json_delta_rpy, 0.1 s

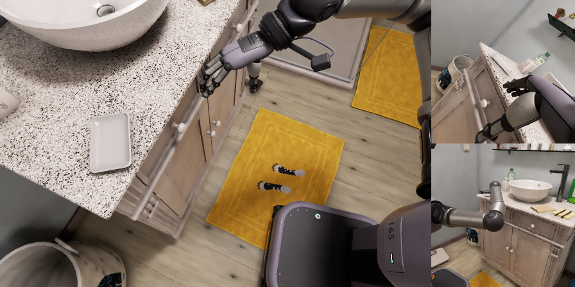R 455 -199 480, 18 21 -96, 85 46 26, 81, tips 13 -10 103, 18 89 104, 3 90 105, -11 90 102. Camera 400 91 881, 12 -39 -91, -97 -25 -2

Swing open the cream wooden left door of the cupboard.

{"arm": {"position": {"x": -2.0, "y": -14.5, "z": -18.1}, "rotation": {"roll": -0.1, "pitch": 0.6, "yaw": 3.6}, "thumb": {"thumb_x": 0.0, "thumb_y": 1.0, "thumb_z": 0.0}, "index": {"index_x": 0.0, "index_y": -1.0, "index_z": 0.0}, "middle": {"middle_x": 0.0, "middle_y": -1.0, "middle_z": 0.0}, "ring": {"ring_x": 0.0, "ring_y": -1.0, "ring_z": 0.0}}}
